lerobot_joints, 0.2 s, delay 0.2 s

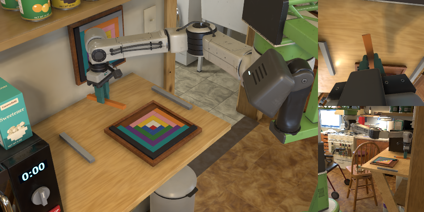R joints 91 82 -92 83 84 -88 41, 671 -505 1074, -1 3 -100, -74 -67 -1, 19. Torso joints 574. Base. Camera 878 679 1921, -27 -75 -60, -94 34 0
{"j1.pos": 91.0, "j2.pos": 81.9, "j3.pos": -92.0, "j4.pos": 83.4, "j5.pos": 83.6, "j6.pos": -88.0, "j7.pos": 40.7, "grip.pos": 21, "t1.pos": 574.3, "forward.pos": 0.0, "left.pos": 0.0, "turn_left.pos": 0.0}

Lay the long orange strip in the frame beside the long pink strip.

{"j1.pos": 91.5, "j2.pos": 82.0, "j3.pos": -90.8, "j4.pos": 82.2, "j5.pos": 87.7, "j6.pos": -92.2, "j7.pos": 69.9, "grip.pos": 0, "t1.pos": 570.9, "forward.pos": 0.1, "left.pos": -0.1, "turn_left.pos": 0.0}
